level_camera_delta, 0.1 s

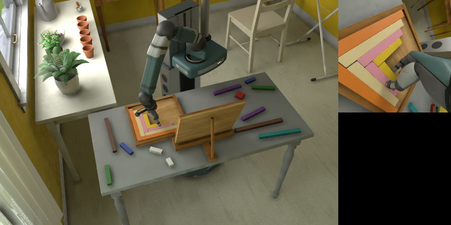R -140 1410 1284, 41 85 -32, -21 43 88, 20, tips 15 22 124, 15 71 125, 7 43 74. Base. Camera 2216, -4 72 69, 100 5 0

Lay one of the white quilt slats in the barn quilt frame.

R499479498500501500499t500499500i500500500m500500499 B500500500
